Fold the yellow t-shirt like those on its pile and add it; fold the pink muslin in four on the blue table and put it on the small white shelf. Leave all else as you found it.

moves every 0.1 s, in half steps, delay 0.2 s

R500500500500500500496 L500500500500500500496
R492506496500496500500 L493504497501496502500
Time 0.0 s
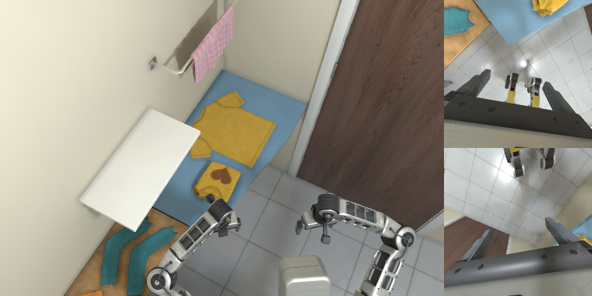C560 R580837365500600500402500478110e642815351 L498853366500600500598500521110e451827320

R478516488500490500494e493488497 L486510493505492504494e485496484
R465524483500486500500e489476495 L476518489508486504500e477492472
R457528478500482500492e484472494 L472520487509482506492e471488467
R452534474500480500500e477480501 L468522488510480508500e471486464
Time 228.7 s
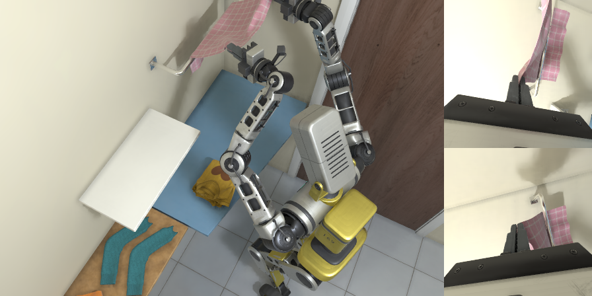C560 R540726538432513572509599490002e606786493 L505726474435513575509599490002e510776401

R498500501500500500500
hold
hold
hold
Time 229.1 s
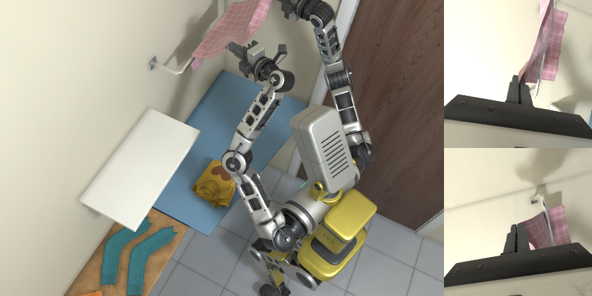C560 R540725538432514572509599490002e606784492 L506725474436513576509599490002e511775400

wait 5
B498500500
B490500500
R502500499 B475500500
B459500500
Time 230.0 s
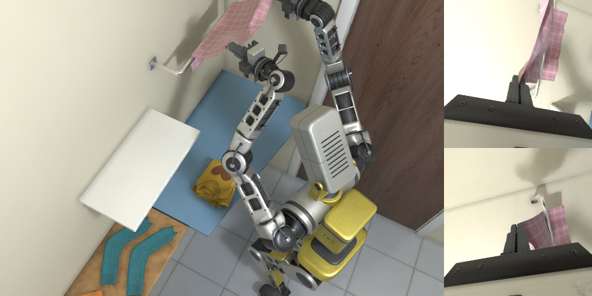C560 R541725538432514572509599490002e606784492 L506725474436513576509599490002e511775400

B449500500
B447500500
B453500500
B464500500
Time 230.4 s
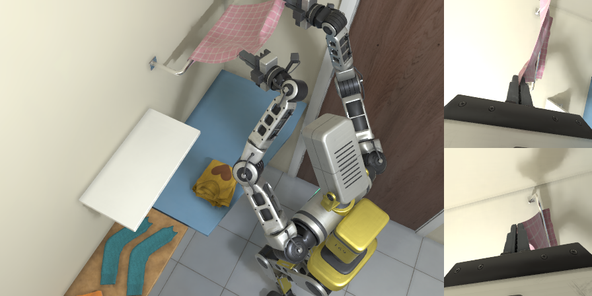C560 R551725527432514572509599490002e616784481 L517725463436513576509599490002e522775390

B480500500
hold
hold
hold
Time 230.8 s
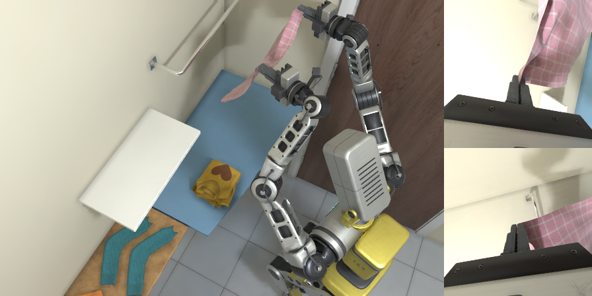C560 R563725515432513572509599490002e628784470 L529725451436513576509599490002e533775378

hold
hold
hold
hold
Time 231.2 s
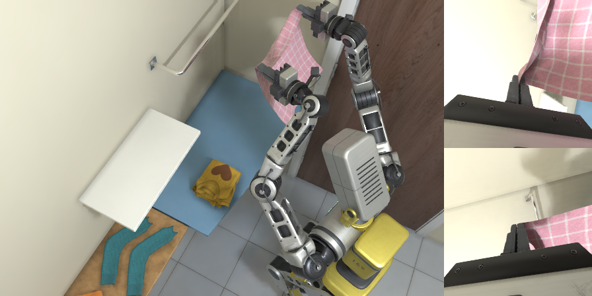C560 R562725516432514572509599490002e627784470 L527725452436513576509599490002e533775378

hold
hold
hold
hold
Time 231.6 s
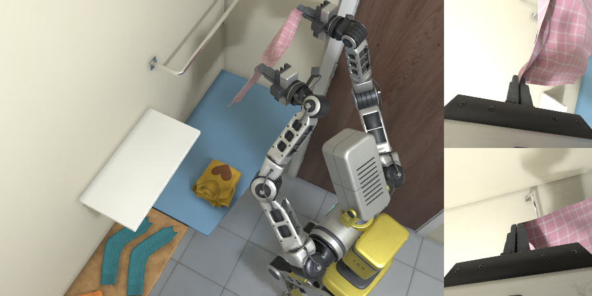C560 R562725516432514572509599490002e627784470 L528725452436513576509599490002e533775378

hold
hold
hold
hold
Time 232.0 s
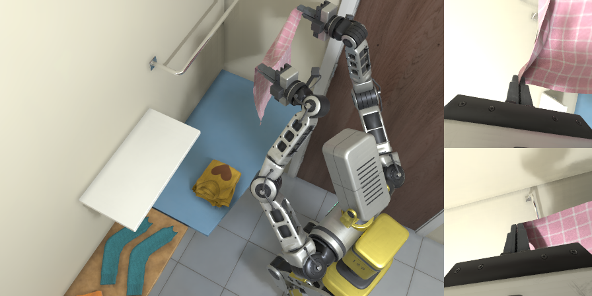C560 R562725516432514572509599490002e627784470 L528725452436513576509599490002e533775378

hold
hold
hold
hold
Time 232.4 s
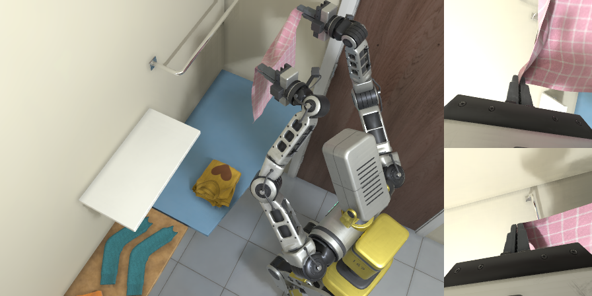C560 R562725516432514572509599490002e627784470 L528725452436513576509599490002e533775378

hold
hold
hold
hold
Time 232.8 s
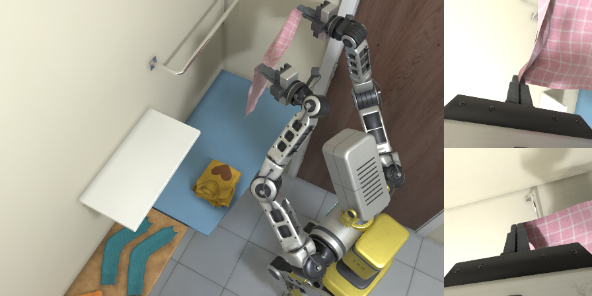C560 R562725516432514572509599490002e627784470 L528725452436513576509599490002e533775378

hold
hold
hold
hold
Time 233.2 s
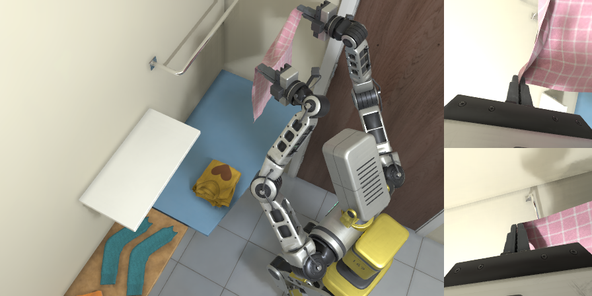C560 R562725516432514572509599490002e627784470 L528725452436513576509599490002e533775378

hold
hold
hold
hold
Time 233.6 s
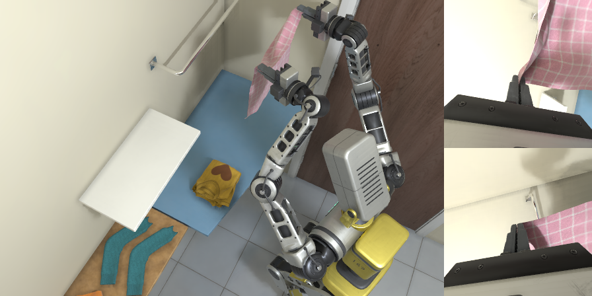C560 R562725516432514572509599490002e627784470 L528725452436513576509599490002e533775378

hold
hold
hold
hold
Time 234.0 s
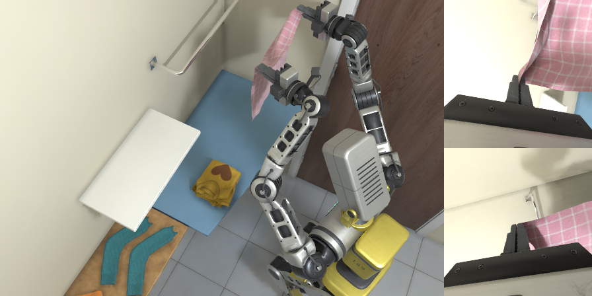C560 R562725516432514572509599490002e627784470 L528725452436513576509599490002e533775378

hold
hold
hold
hold
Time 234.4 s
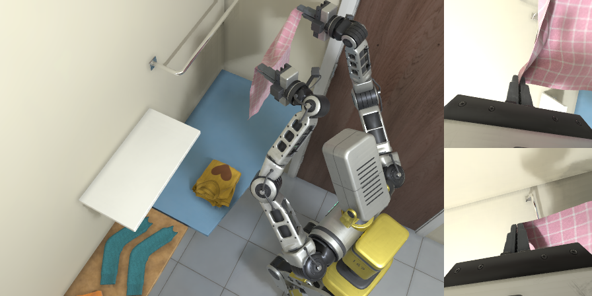C560 R562725516432514572509599490002e627784470 L528725452436513576509599490002e533775378

hold
hold
hold
hold
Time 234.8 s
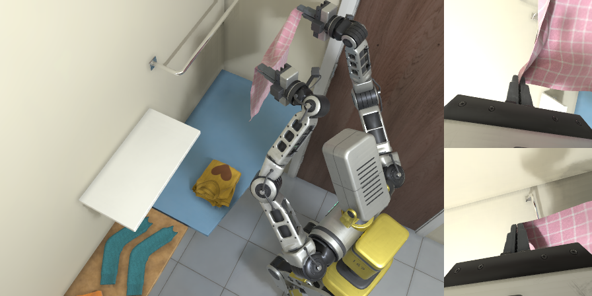C560 R562725516432514572509599490002e627784470 L528725452436513576509599490002e533775378

hold
hold
hold
hold
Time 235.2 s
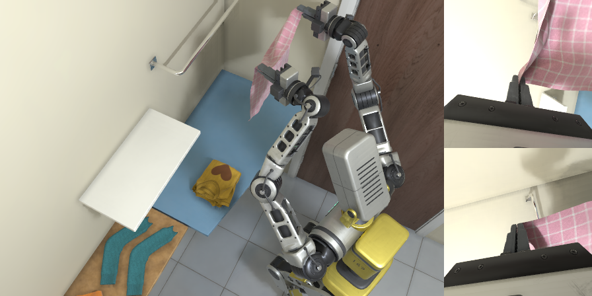C560 R562725516432514572509599490002e627784470 L528725452436513576509599490002e533775378

R504514499498500497500 L503514501496500498500
R510530501495500496500 L504530499495500496500
R514540500494498494500 L507542500494500494500
R514544500493498493500 L506546501493500493500
R516550499492498491500 L507550500490500492500
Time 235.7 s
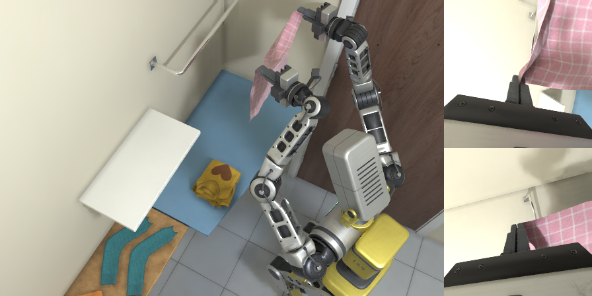C560 R563728516432516572511599488002e628786471 L528728451436515575510599488002e532776379

R516554499491498489500 L507556500490500492500
R516558499491498489500 L508562502489500490500
R517562501489500490500 L509564503489500490500
R517568501490500492500 L511566502489500490500
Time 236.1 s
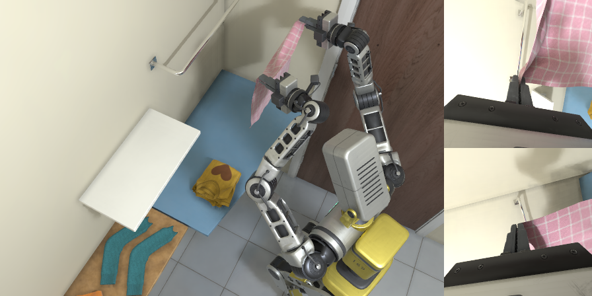C560 R567739516432524570517597483002e632792475 L530739452437523574515597482002e529781381

R519570500489500490500 L511570505489500490500
R519572500491502489500 L511574505487500492500
R517572501491502489500 L511576505487500492500
R517576501488500489500 L509574503489500490500e484528501
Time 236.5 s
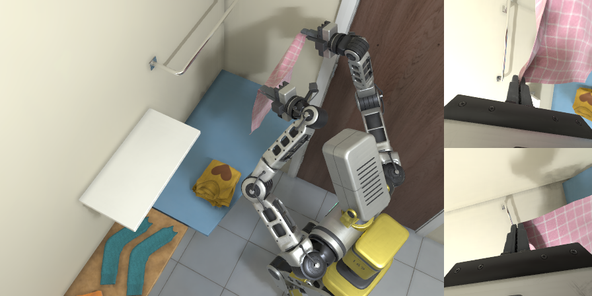C560 R571753516434533568523594476002e637800479 L532753452439533572522594475002e526788383

R518576502488500489500 L509574503489500490500e479514490
R517576501489500490500 L509574503489498490500e477506484
R516574499489500490500 L509576503489498490500e477508484
R514574500491500489500 L509574503489500490500e481506486
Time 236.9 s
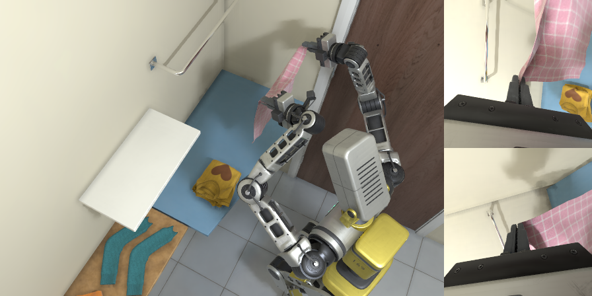C560 R575769516437543565529591469002e643809481 L534769453441542569527591468002e523794384

R512572500492500491500 L510570501492500491500e483502485
R512568500493500493500 L510566501492498491500e485496484
R513564498491500494500 L510564501491498494500e488494486
R512560500492498491500 L507560500491498494500e491496489
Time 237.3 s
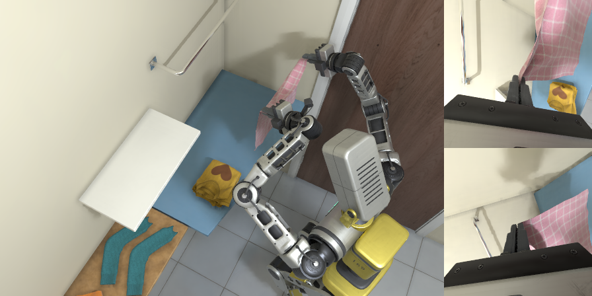C560 R578785516441551562535586464002e649818482 L536785454444551565533586462002e519796380

R509558499493498493500 L507556500493498493500e492498491
R507552500493498493500 L507550500493498493500e495496492
R507548500494500494500 L507546500494500494500e495496492
R507542500494500494500 L507540500495500496500e496490491
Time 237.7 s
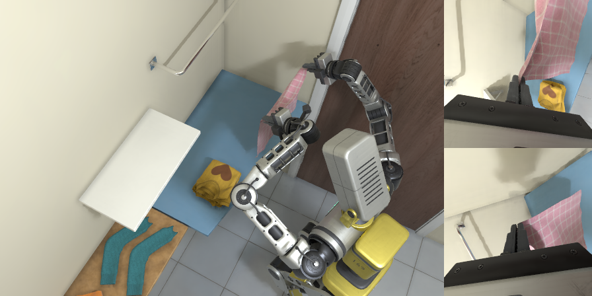C560 R580798515443557559540582459002e655824481 L538798454445557561538582458002e517795378

R505534497495500496500 L504534499495498496500e499486491
R503520498 L503520498e499492496
Le499498498
L500502500
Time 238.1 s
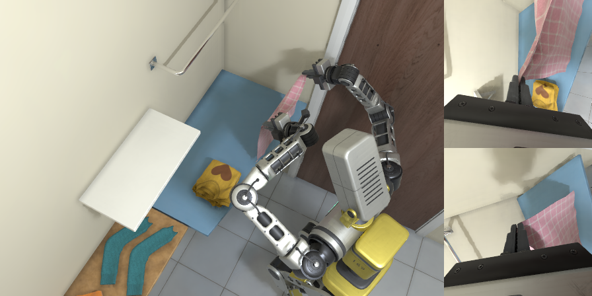C560 R581807515445561557543579456002e659828480 L539807454446561558541579455002e516793376

hold
hold
hold
hold
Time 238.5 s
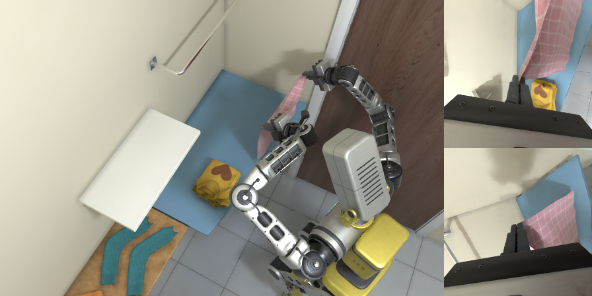C560 R582808515445562556543579456002e660828480 L539808454447562558541579455002e516793376

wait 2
R500520500499498498500 L500520500499498498500
R498540501498496497500 L498538501498498497500
R494546506495496496500 L493544504496498498500
R487538509 L486538507496498498500
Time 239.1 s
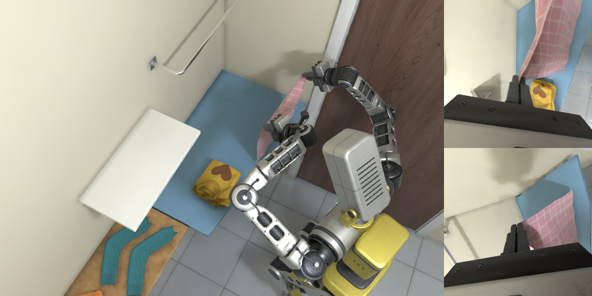C560 R581809515445562556543579456002e660828480 L539809454447562558542579455002e516793376

R475532514498500497500 L474532512
R466528518 L466530518499500498500
R457530521499500498500 L458530523498500497500
R454534525499500498500 L453534526
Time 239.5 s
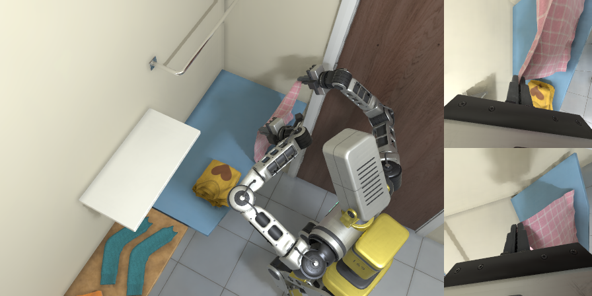C560 R578818517446564554546576455002e660832479 L535818456447564556544577454002e514798377

R449540528499500498500 L449540528499500498500
R447546528 L448548527
R447552528 L447552528
R449556528 L447556528
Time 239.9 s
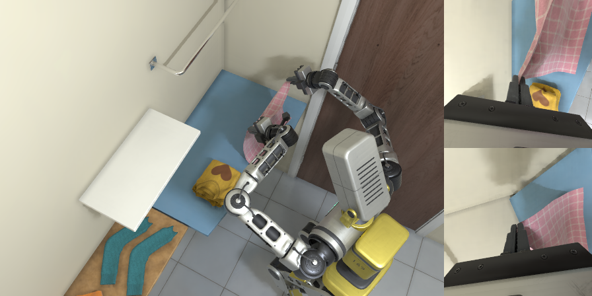C560 R567826523446566553547575454002e653834480 L525826462448566555545575453002e511803375

R451560527 L449558528e491526494
R453560526 L453558526
R456556524501500502500 L458556523501502502500
R461554521502500503500 L463554520
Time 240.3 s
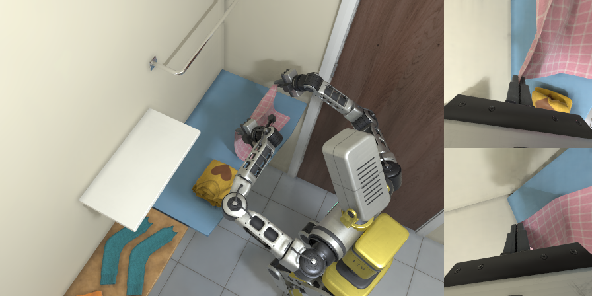C560 R556838529446566553547575454002e645838479 L514838468448565555545576453002e509810374

R469550515 L469548515501500502500
R479540511 L478540510
R489524505 L489524505
L497508502
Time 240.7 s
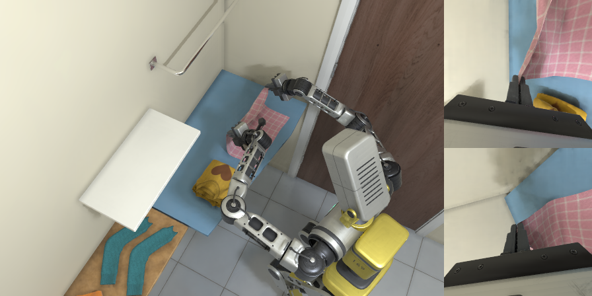C560 R549850533445564554546577455002e640843477 L506849472448565555544576453002e508816374

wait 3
L500500500
hold
R499498503
hold
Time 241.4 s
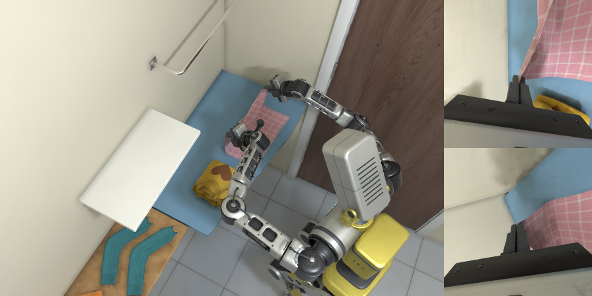C560 R548852533445564554546577455002e639844477 L505851472447565555544576453002e508818374

hold
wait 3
R502518499501498502500 L502518496503494501500
R504536499502494503500 L506536494504490502500
R514548496505494504500 L518546491504492507500
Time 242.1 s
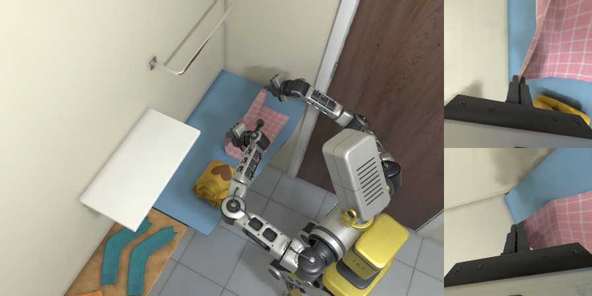C560 R548851534445564554546577455002e639844477 L505852472447565555544576453002e508818374

R524548489506496506500 L526546485505496508500
R531548482507498507500 L538548478506498506500
R539546479505498508500 L544548476506498506500
R544546476504498507500 L550546474506498506500
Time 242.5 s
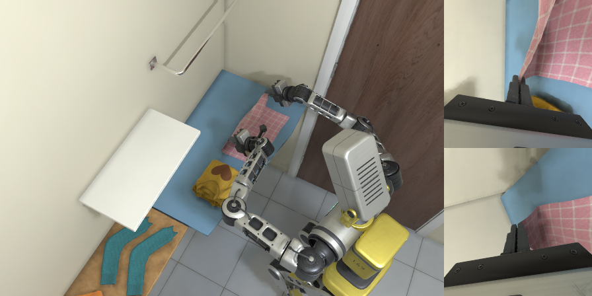C560 R550859533442561553545579459002e645849475 L508859471443561554544579457002e509823375

R547546476506498506500 L552546473507498507500e510524508
R544544476506498506500 L549544473507498507500
R542540477505498508500 L547540474504498507500
R539536479504498507500 L542536477503498505500
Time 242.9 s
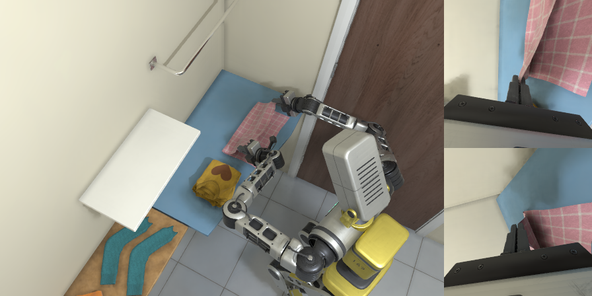C560 R559870528438555556541583463002e659854472 L519870465439555557540584463002e510829376

R536534481505500504500 L537534480505498504500
R530532483504500502500 L530532483505500504500
R525528486502500503500 L525526486
R514516493 L514516493501500502500
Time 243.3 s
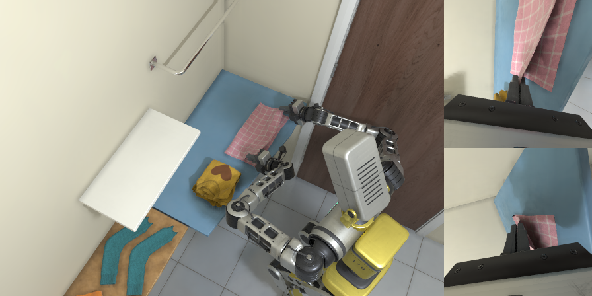C560 R568878523435550557538586467002e671856467 L528878459436550558537586466002e513835378

hold
L500502500
hold
hold
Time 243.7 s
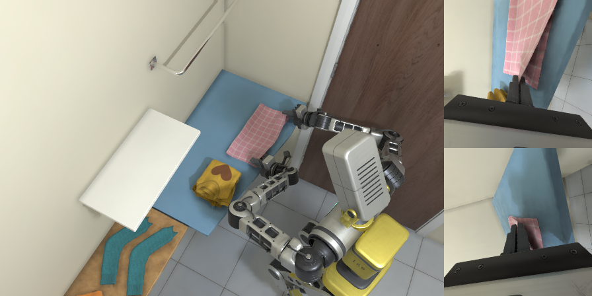C560 R571882521434549557536587468002e675857465 L531882458435548559536588468002e515838378

hold
R500502500 L498500501
hold
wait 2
R500504500 L500504500
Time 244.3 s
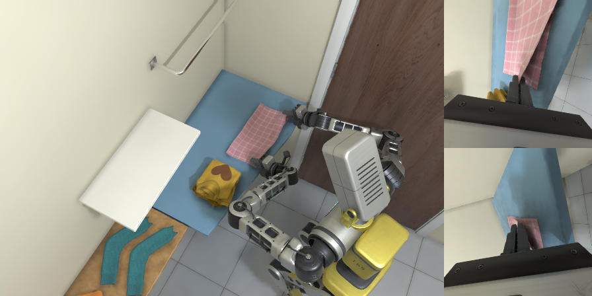C560 R571882521434549557536587468002e675857465 L531882458435549559536587467002e515838378

R502508499503500501500 L502508499501500502500
R503512498 L503510498
R506512498501500502500 L505512497501500502500
R504510499501500502500 L503512498
R504508499501500502500 L503508498501500502500
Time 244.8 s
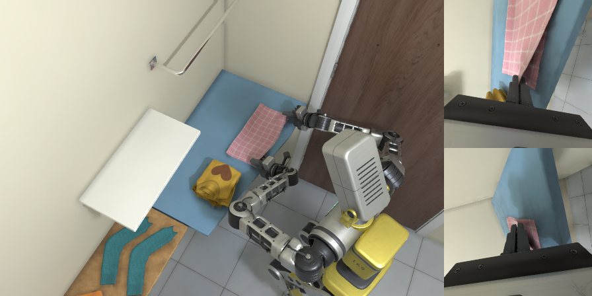C560 R571883521434548558536588468002e676858464 L531883458435548559536588468002e515839378

R502504499 L503504501
hold
hold
hold
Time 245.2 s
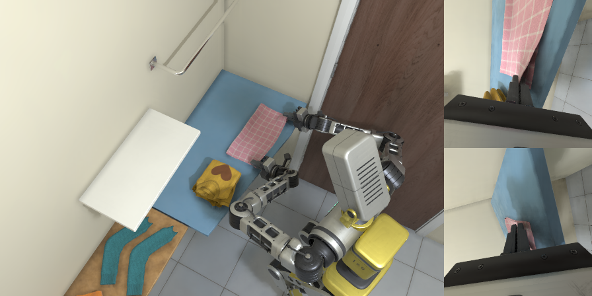C560 R572885521434547558535588469002e676858463 L532885457435547559535588468002e516840379

R498498501499500498514 L498498501499500498514
R497496502498500497522 L497494502498500497522
R496492505 L497492502
R497498502499500498509 L497500502497500499509
R495494503 L495494503
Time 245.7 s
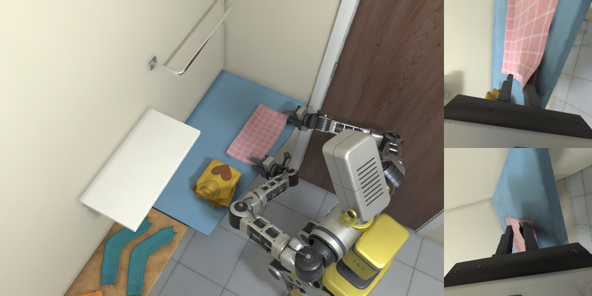C560 R572884521434547558536588469021e676858464 L532884458434547559535588469022e516840379

R497498502 L497498502
R500496500496500498500 L500498500497500495500
R505496497494500494500 L505498497496500493500
R507498493493500493500 L507498493493500493500
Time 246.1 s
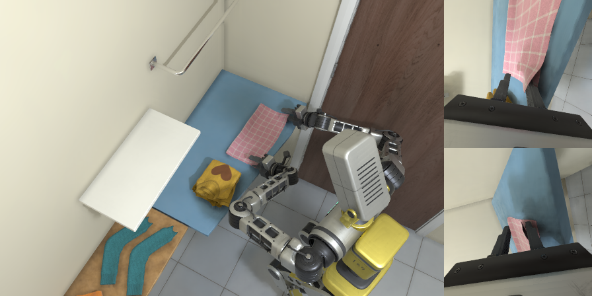C560 R571883522434549558537587468033e675857465 L531883458435548559536588467032e515839379

R511500491491500489500 L510498489492500491500e498490501
R512498490490500488500 L511498488490500488500
R514496488490500488508 L514498488488500486508
R516498485490500488500 L516498487487500487500
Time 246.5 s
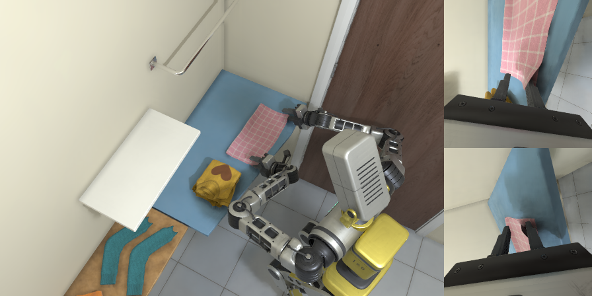C560 R573883520437555555541583463033e675854466 L533882457438555556540584463032e515838378

R516494485488500486500 L516494485487500487500
R516492487487500484500 L515492486488500486500
R512488490488500486500 L512488490488500486500
R511484491487498487500 L511482491487500487500
